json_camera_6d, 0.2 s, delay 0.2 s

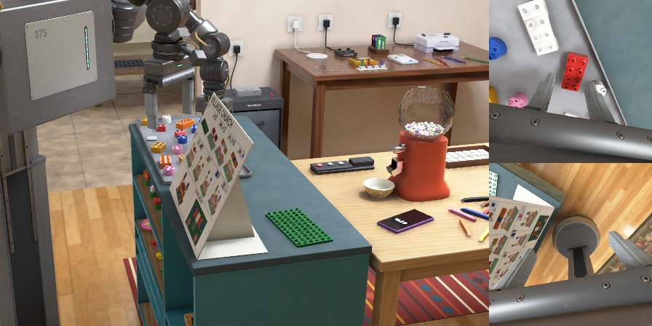R -151 -98 1476, -2 93 36, -51 30 -81, 110. L -97 -92 2314, -2 93 36, 90 17 -40, 46. Base. Camera 803, 2 -93 -36
{"right": {"position": [-0.151, -0.098, 1.476], "rotation": [0.863, 0.194, -0.467, -0.506, 0.302, -0.808], "gripper": 0.110}, "left": {"position": [-0.097, -0.092, 2.314], "rotation": [0.438, -0.317, 0.841, 0.899, 0.171, -0.404], "gripper": 0.046}, "base": [0.000, 0.000, 0.000]}

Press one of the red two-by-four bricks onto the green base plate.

{"right": {"position": [-0.151, -0.098, 1.476], "rotation": [0.863, 0.194, -0.467, -0.506, 0.302, -0.808], "gripper": 0.110}, "left": {"position": [-0.093, -0.093, 2.315], "rotation": [0.438, -0.319, 0.840, 0.899, 0.170, -0.404], "gripper": 0.046}, "base": [0.000, 0.000, 0.000]}
